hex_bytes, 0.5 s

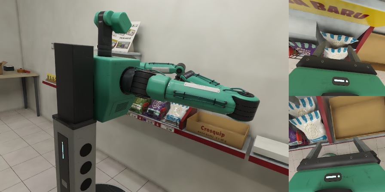R 323 325 1067, 30 87 40, 80 0 -60, 110. L 297 323 1290, 16 96 22, 80 0 -59, 74. Base. Camera 496, 2 26 96, 100 -8 0

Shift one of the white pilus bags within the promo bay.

79EA1F73D8166B780100C49136369C7FD7F2802000800800800
